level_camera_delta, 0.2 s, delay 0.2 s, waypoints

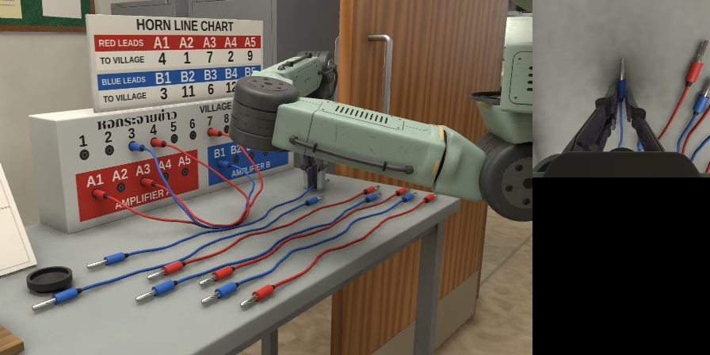R 108 300 1142, 3 100 5, 84 0 -55, 12. Base. Camera 324, 0 25 97, 100 1 0

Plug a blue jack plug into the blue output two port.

R484418496500480500488 B499500500
